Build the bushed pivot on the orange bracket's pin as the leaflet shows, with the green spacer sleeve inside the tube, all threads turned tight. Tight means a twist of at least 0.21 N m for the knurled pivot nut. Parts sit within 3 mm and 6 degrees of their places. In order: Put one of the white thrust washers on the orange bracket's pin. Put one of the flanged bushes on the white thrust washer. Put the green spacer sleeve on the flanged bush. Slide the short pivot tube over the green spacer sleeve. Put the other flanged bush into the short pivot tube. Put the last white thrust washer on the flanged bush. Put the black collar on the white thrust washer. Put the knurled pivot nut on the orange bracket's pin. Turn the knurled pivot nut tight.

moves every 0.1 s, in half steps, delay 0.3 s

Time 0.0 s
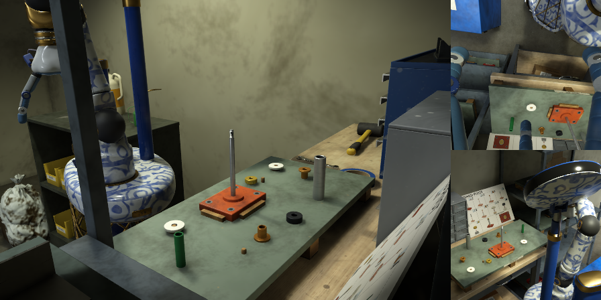C518 R403548465500600500588500547142t500418647i571541647m429541647e386493544

hold
B502500505
B507500517
B514500532
B520500547
B524500558
B527500566
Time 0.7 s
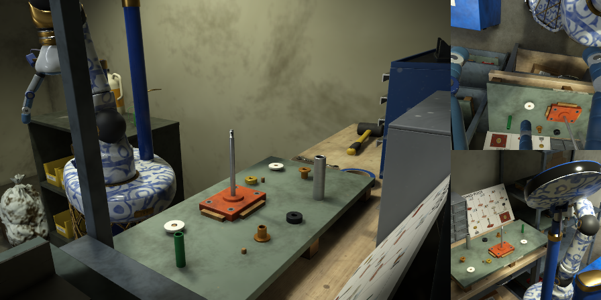C518 R407548464500600500586499550142t500418647i571541647m429541647e386493542

B529500570
B529500568
B526500562
B521500551
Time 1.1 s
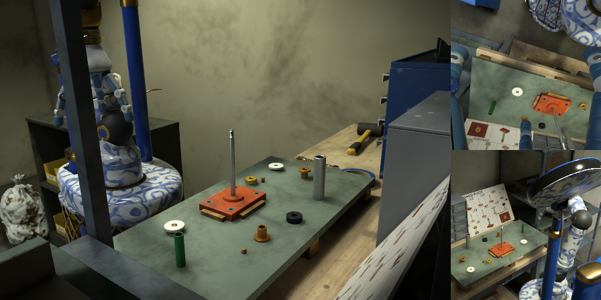C518 R428548458500600500576500565142t500418647i571541647m429541647e393493532

B516500538
B509500522
hold
hold
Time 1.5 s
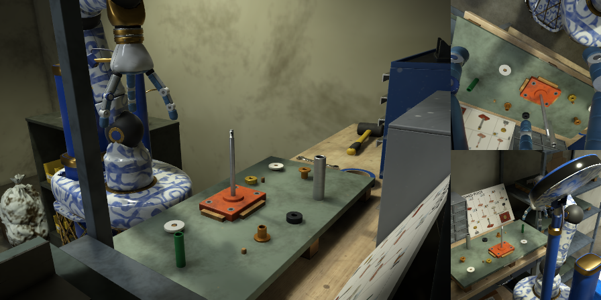C518 R449548456500600501564500577142t500418647i571541647m429541647e403493522

hold
hold
R509506486500504500500t500505500i496498500m504498500
R518516470500510500500t500510500i491495500m509495500
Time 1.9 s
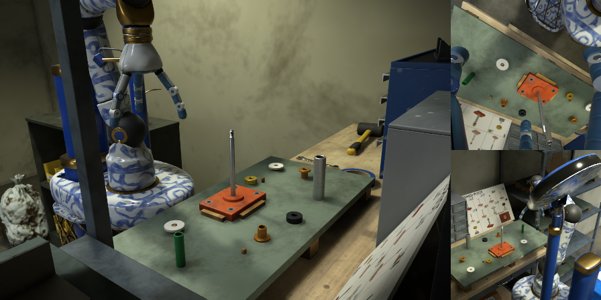C518 R452548456500600500562500579142t500418647i571541647m429541647e405493521

R532538455500520500500t500512500i490494500m510494500
R536558446498528500500t500510500i491495500m509495500
R534572444498536500500t500507500i491495500m509495500
R533582449498540500500t500505500i491495500m509495500
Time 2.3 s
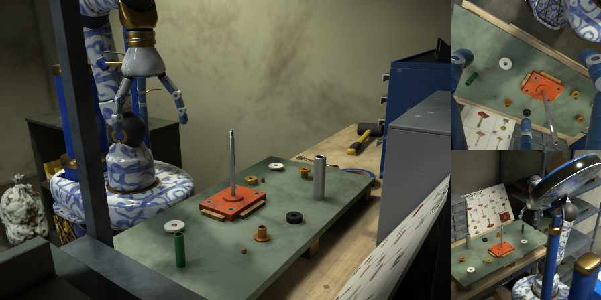C518 R455551451500600501566499575133t500425647i564537647m436537647e409492519

R529588453498540498500t500505500i491495500m509495500
R526592458498538498500t500506500i491495500m509495500
R520592467498532498500t500507500i491494500m509494500
R516588476498526498500t500508500i491494500m509494500
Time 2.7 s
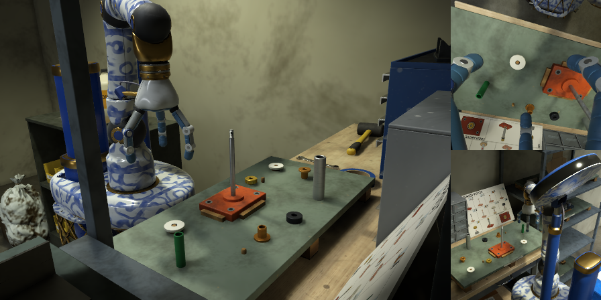C518 R462567440499600501583500555110t500435647i553531647m447531647e430491515

R509568486498514498500t500508500i490494500m510494500
R505546493t500508500i490494500m510494500
R502524498t500508500i495498500m505498500
Rt500508500i495498500m505498500
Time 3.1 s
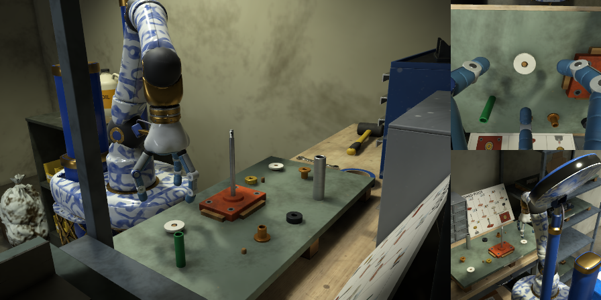C518 R466586434500600501593500536087t500444647i543524647m457524647e447495508

Rt500511500
R500498500500500500500t500503499i493496498m507496498
Rt500511497i484490495m516490495
R500502500t500504500i498498500m502498500
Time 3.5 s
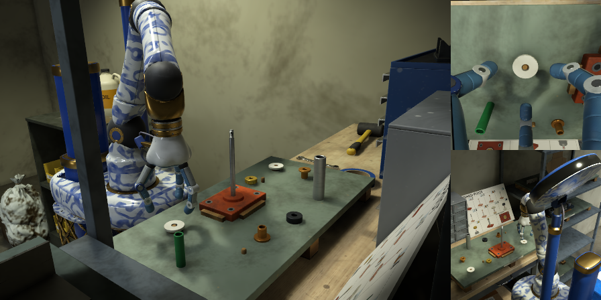C518 R467590433500600500594500535070t500454647i535521647m464521647e450497506

R498512500t500504500
R498522500i503502502m497502502e516506497
R500534502t500501501i503502501m497502501
R500540502
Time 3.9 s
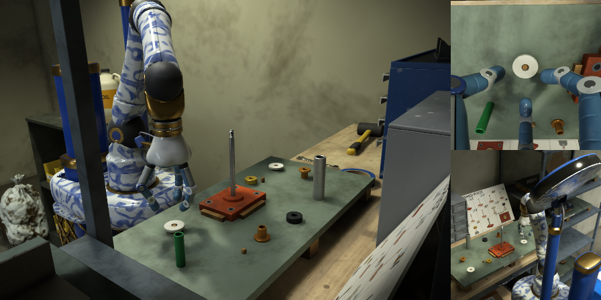C518 R467591433500600500594500535049t500463646i527515645m473515645e450497506

R498538500t500501500
R500532500
R500526500
R500520500
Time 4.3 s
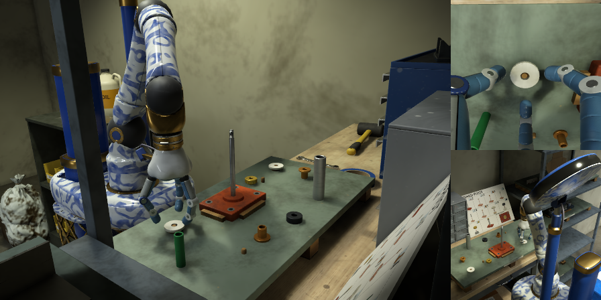C518 R466598433500600500594500535055t500463647i531518647m469518647e453498505

R500512500
hold
hold
hold
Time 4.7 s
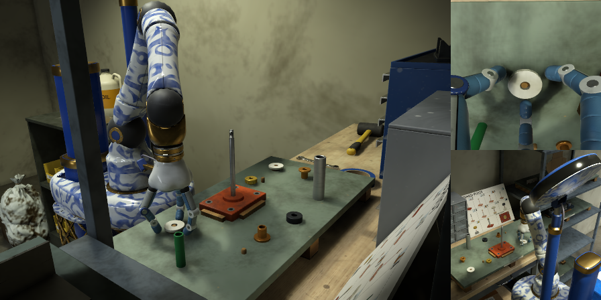C518 R466603433500600500594500535056t500464646i531518647m469518647e456500503

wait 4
Rt500505500i495497500m505497500
Rt500510500
Rt500504500i495497500
Rt500505500i495497500m505497500
Rt500502499i497498499m503498499
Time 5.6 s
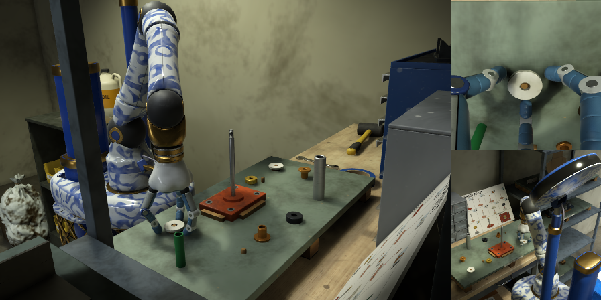C518 R466604433500600500594500535051t500466646i529517647m471517647e456500502

Rt500507498i492495497m508495497
Rt500511496i486492494m513492494
Rt500513495i484491493m516491493
R502488502
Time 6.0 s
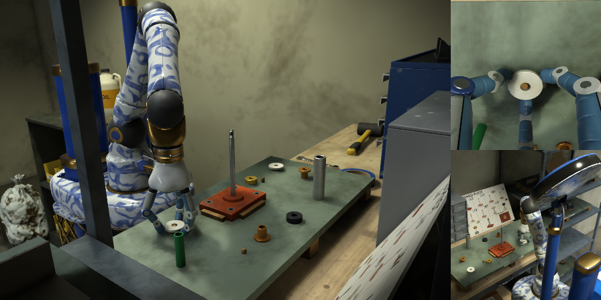C518 R466604433500600500594500535041t500471646i525514647m475514647e456500502

R502470502i486492494m514492494
R507448507
R517428513m514491494
R527412521
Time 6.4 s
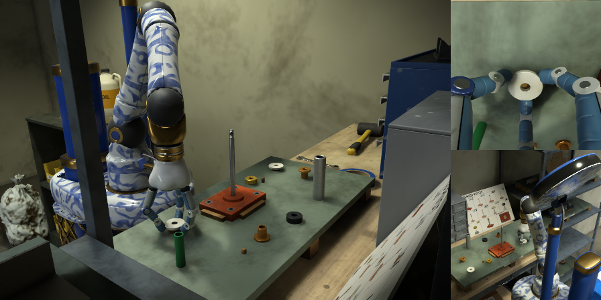C518 R467602434500600500594500535038t500472646i523513646m477514646e455499503

R532406526
R538408529
R541410533
R546412538
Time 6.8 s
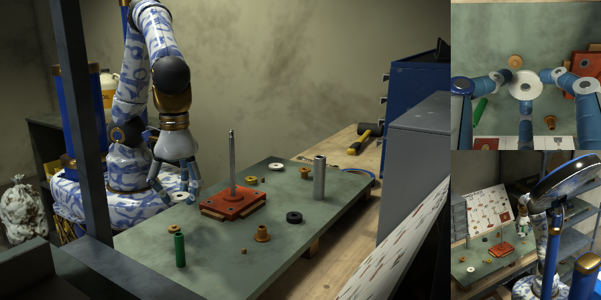C518 R471586437500600500594500535038t500472646i523513646m477513646e448496509

R549414539
R551420541
R556424546
R560434547e517502513
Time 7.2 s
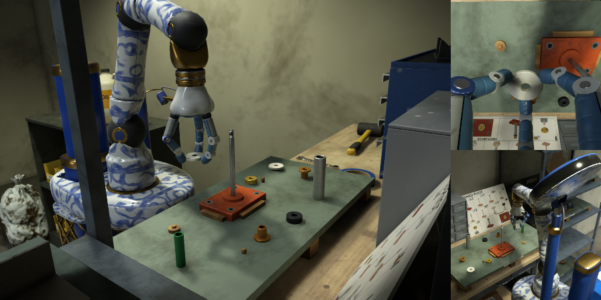C518 R480566444500600499594500535038t500472646i523513646m477513646e441493514

R565444550
R558462545
R544482534
R527494521
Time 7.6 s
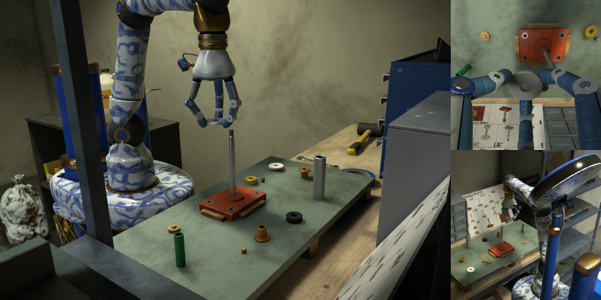C518 R492551453500600500594500535038t500472646i523513646m477513646e440492516

R512498510
hold
R500500500
hold
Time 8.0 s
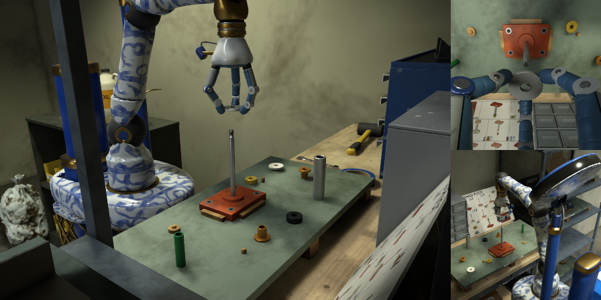C518 R500547460500600500594500535038t500472646i523513646m477513646e444493518

R500508500
R496522501t500512496m513490494
R495536503
R493544505
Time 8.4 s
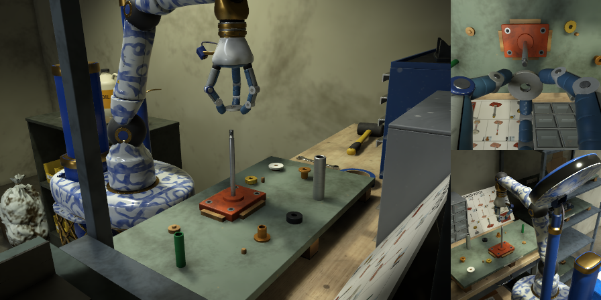C518 R501547460500600500594500535038t500472646i523513646m477513646e444493518

R495542505
R496532503
R498526500
R498524500
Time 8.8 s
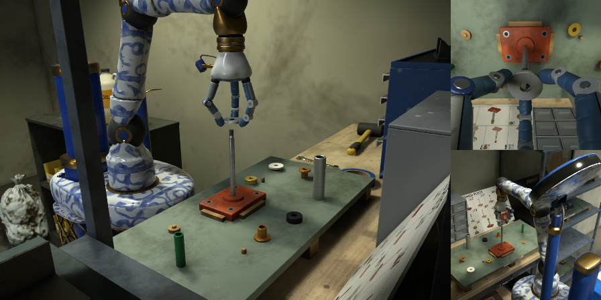C518 R499555461500600500594500535038t500472646i523513646m476513646e442493518

R500526498
R500530500
R500522500
R500510500
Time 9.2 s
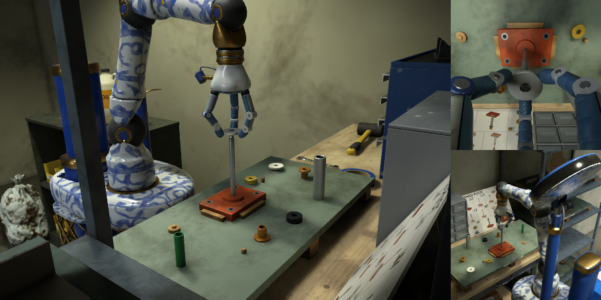C518 R499561461500600500594500535038t500472646i523513646m476513646e442493518

hold
hold
hold
R498512498504500487500t500507498i493496497m507496497
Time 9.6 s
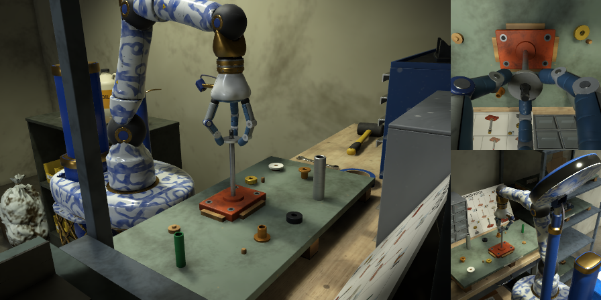C518 R499565461500600500594500535038t500472646i523513646m477513646e442493518

R495524497509500474500t500500499i499500500m501500500
R493528497512500469500t500500499i500501500m499500500
R495530497512500469500t500500499
R495530497512500467500t500501500
R493530497512500467500t500499501m501500500
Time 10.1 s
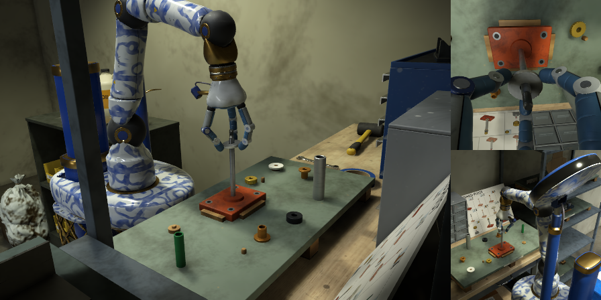C518 R499569461512599505593487535040t500471646i525514646m476514646e439492517

R494530499512500469500t500502500i494497498m505498499
R496532499512500469500t500500501i501500500m499502501
R495534497507500476500
R495538497505500487500i502501501
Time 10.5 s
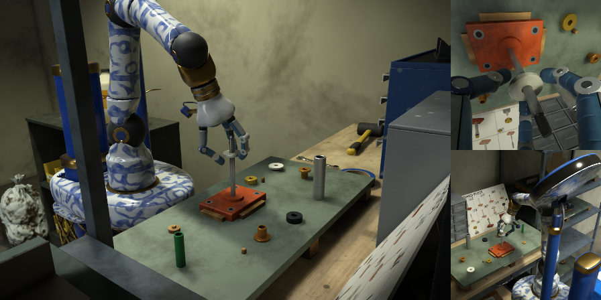C518 R498575461535593513587463533042t500470646i525514646m475514646e433491516

R498542498
R500546500
R500542500500500498500i499500500
R500536500e530508496
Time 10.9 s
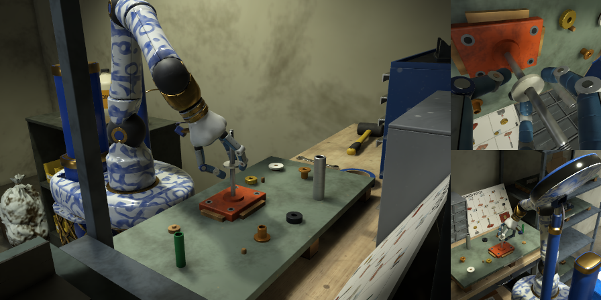C518 R498583461548586518581449530044t500471647i527515647m474515647e435492514

R498526500
R498520502
hold
hold
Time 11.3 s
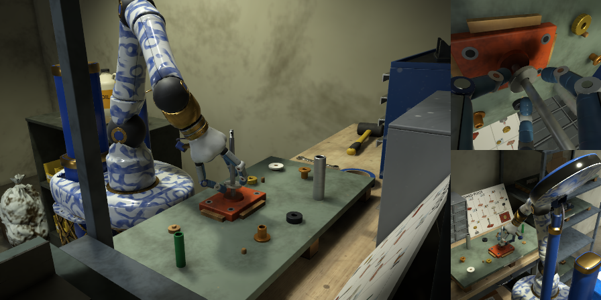C518 R498591461549586518580448530044t500471647i526515647m474515647e442493513

R502500500
hold
hold
hold
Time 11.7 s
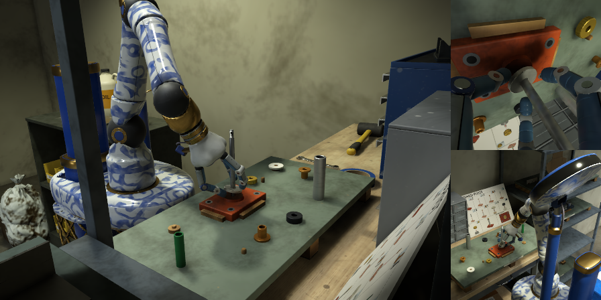C518 R498593461549586518580448530044t500471647i526515647m474515647e444494512

Rt500498500i501501500m498501500
Rt500492500i506504500m493504500
Rt500491500i508504500m492504500
R498498500
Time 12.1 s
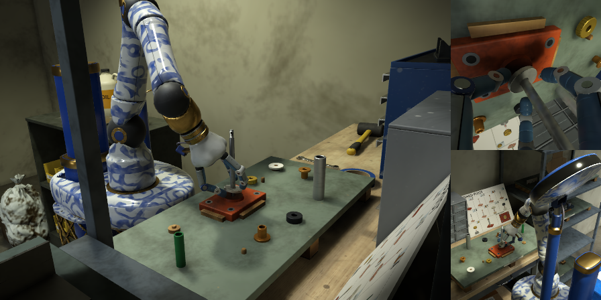C518 R498593461548586518580448530044t500471647i526515647m474515647e444494512

hold
hold
hold
hold
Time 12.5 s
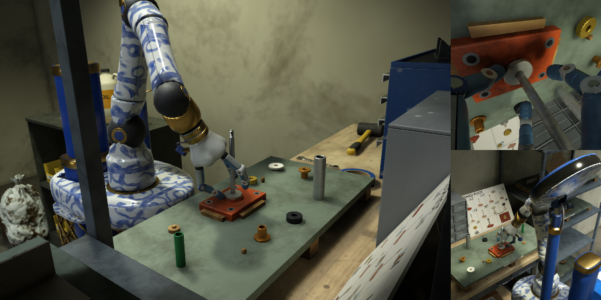C518 R498593461549586518580448530060t500462647i533519647m467519647e444494512

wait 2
R498498498
R487490495
R473482489500500502500
R459470480499500504500
R453460471496500509500
R467454458495500515500
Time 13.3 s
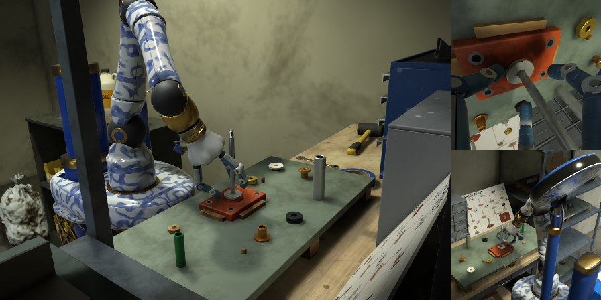C518 R496592460548586518580448530062t500461647i534519647m466519647e443494512

R493454442492500522500
R523460432491500526500
R545468428490500531500
R561482429488500531500e611544472
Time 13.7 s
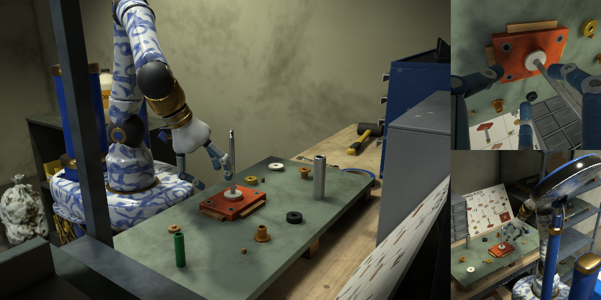C518 R488583452541590515584456531062t500461647i534519647m466519647e438493513

R572494431488500531500
R574510434487500529500
R571528439489500527500
R562546453490500520500
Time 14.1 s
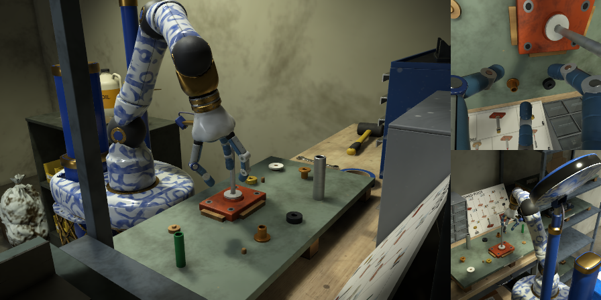C518 R497577437520598508591478534062t500461647i534519647m466519647e456499508

R547558468493500514500
R527552482
R513540491
R504522497e513510502
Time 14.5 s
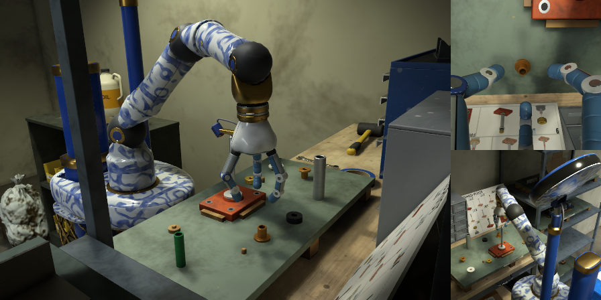C518 R510584425501600501594498535062t500461647i534519647m466519647e475513499

R502508500e509506504
Re502502502
hold
R500500500t500503500i496498500m503498500
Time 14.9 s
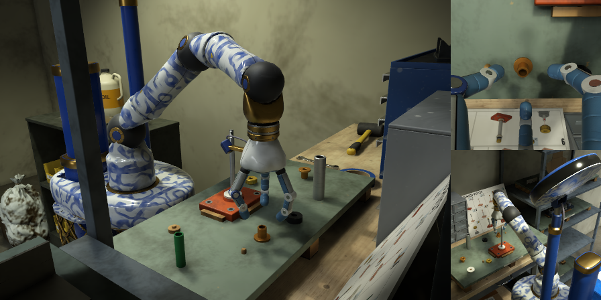C518 R513591423500600500594500535062t500461647i534519647m466519647e480519497

R498508498t500509500i492496500m508496500
R498518498t500513500i488494500m511494500
R497526496t500512500i489494500m511494500
R495530497t500504499i494496498m506496498
R496526499t500502499i498498499m502499499
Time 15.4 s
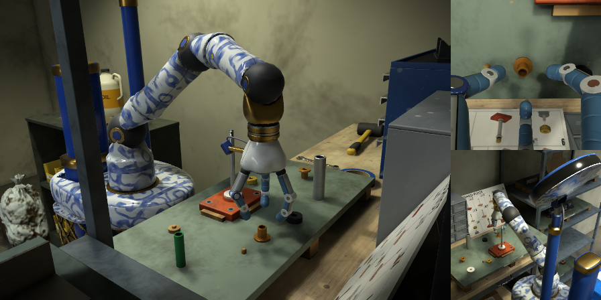C518 R513592423500600500594500535055t500465647i531518647m469518647e481519497

R498522500t500503499i496498499m503498499
R500518500t500508498i491495497m508495497
R500516498t500499500i499500500m500500501
R500510500t500503499i495497498m505497498
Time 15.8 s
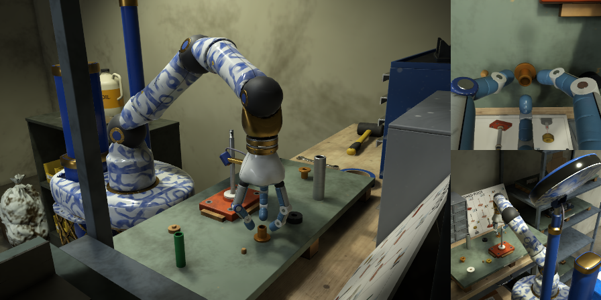C518 R512597422500600500594500535034t500474646i521512646m478512646e481520496

Rt500497502i504502502m497502502
Rt500499501
hold
Rt500502501i499499501m501500501
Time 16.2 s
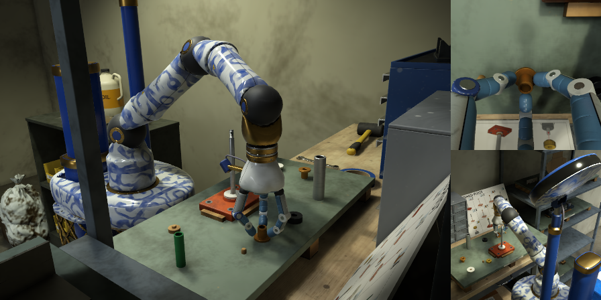C518 R512601422500600500594500535026t500478645i517510645m482510645e482521496

Rt500505500i496498500m504498500
Ri495498500
Rt500506500i495497500m505497500
Rt500501499i498499499m502499499
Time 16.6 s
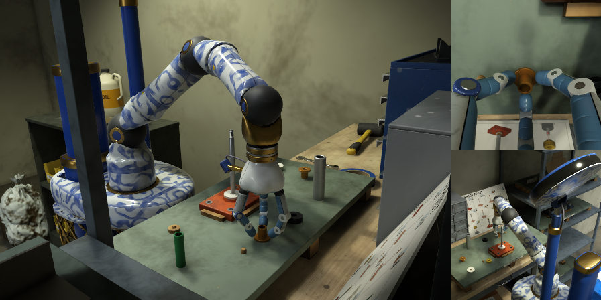C518 R512601422500600500594500535028t500478647i519511647m481511647e482521496

Rt500505498i494497497m506496497
R498496500t500508497i490494495m510494495
R498482500t500509497i489494495m511494495
R498462502
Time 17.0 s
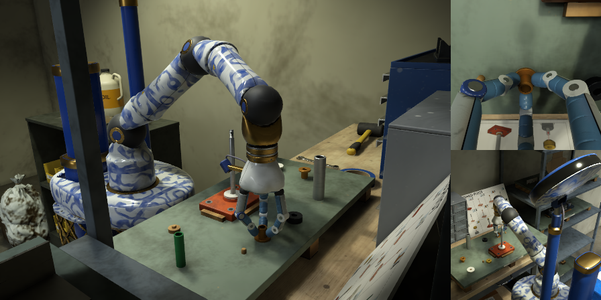C518 R512601422500600500594500535018t500483646i514508646m485509646e482521496

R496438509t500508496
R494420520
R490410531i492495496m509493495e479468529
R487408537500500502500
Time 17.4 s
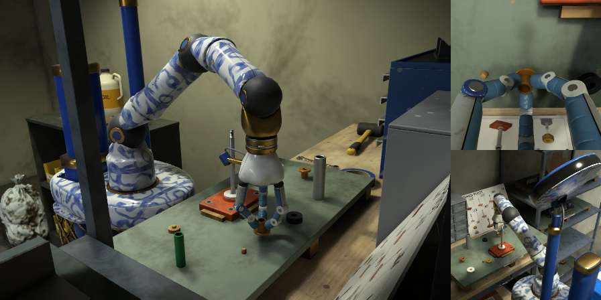C518 R512595423500600500594500535014t500484646i512507646m487508646e481520496

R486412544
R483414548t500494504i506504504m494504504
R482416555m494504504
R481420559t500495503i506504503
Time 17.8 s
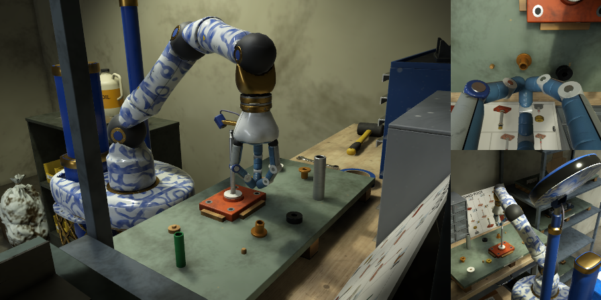C518 R510576429500600500594500535000t500491643i506503643m493504643e476512502

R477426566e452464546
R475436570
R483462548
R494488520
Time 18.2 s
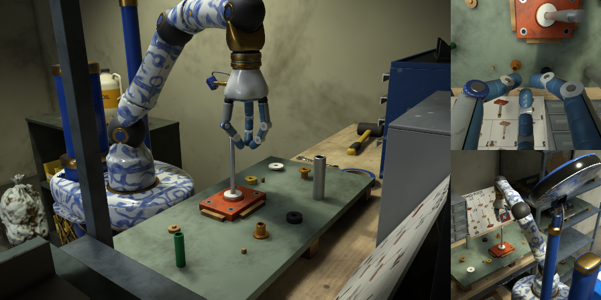C518 R506559441500600500594500535013t500485647i512507646m488507646e466503511

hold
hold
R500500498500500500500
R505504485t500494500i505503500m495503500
